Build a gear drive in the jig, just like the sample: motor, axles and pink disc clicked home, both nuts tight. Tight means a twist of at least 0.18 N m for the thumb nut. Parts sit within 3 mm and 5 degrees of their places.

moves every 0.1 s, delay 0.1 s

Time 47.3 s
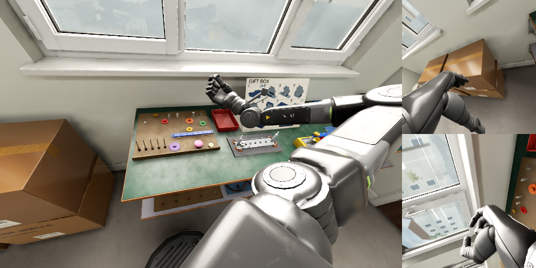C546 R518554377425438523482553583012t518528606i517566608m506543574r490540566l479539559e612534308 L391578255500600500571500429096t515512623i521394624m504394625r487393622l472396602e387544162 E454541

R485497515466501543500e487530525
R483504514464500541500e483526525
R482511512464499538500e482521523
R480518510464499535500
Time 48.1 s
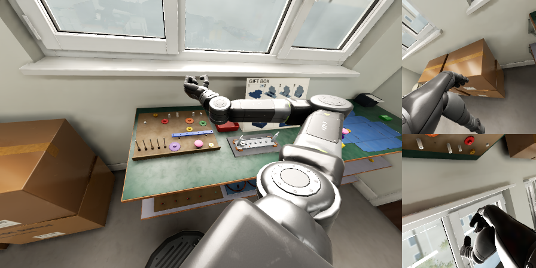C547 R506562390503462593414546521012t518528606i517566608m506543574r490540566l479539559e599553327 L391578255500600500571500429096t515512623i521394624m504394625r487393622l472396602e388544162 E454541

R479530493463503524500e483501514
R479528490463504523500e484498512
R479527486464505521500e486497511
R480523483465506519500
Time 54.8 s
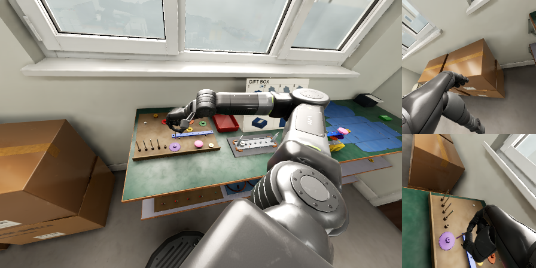C546 R486610355493600505411492546000t518538606i519552608m507545563r490542556l478542551e591554333 L391578255500600500571500429096t515512623i521394624m504394625r487393622l472396602e388544162 E454541

R553492505e541503461
R554492505e537507458
R554492504
R554491505
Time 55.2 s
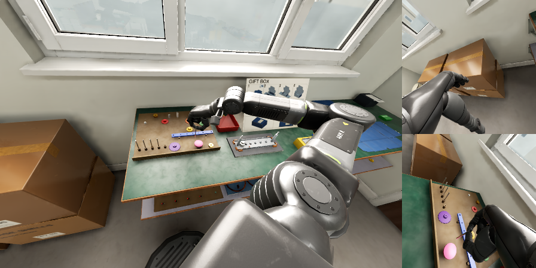C546 R511606357493600504411491546000t518538606i519552608m507545563r490542556l478542551e609554316 L391578255500600500571500429096t515512623i521394624m504394625r487393622l472396602e387544162 E454541

R553492505
R553492506e518507462
R553492506e515509464
R554491506e511509468
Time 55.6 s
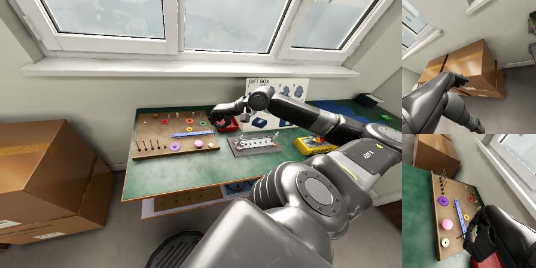C546 R534603359493600504411491546000t518538606i519552608m507545563r490542556l478542551e619557299 L391578255500600500571500429096t515512623i521394624m504394625r487393622l472396602e387544162 E454541

R553492506e508508473
R553493506
R552495506
R551501505
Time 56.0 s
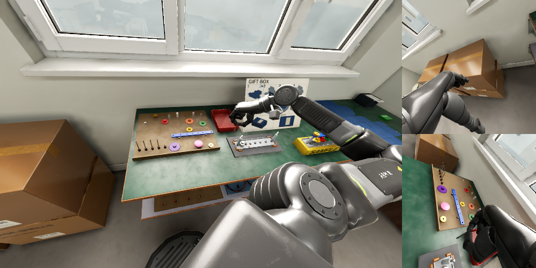C546 R554600362492600504411491546000t518538606i519552608m507545563r490542556l478542551e623561286 L391578255500600500571500429096t515512623i521394624m504394625r487393622l472396602e387544162 E454541

R545515505
R534528504
R521534502e499512496
R509532501
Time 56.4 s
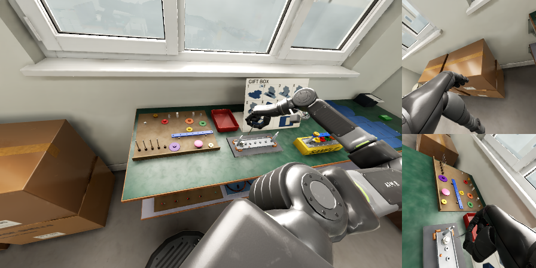C546 R576605364492600504411491545000t518538606i519552608m507545563r490542556l478542551e623563280 L391578255500600500571500429096t515512623i521394624m504394625r487393622l472396602e387544162 E454541

R502521501
R500509500
hold
hold
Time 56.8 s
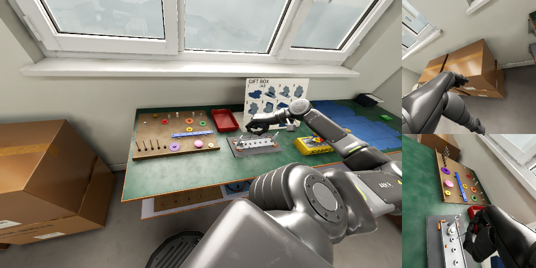C546 R578615364493600504411492545000t518538606i519552608m507545563r490542556l478542551e623566280 L391578255499600500571500429096t515512623i521394624m504394625r487393622l472396602e387544162 E454541

hold
R499499500
hold
R497500500
hold
R498499500
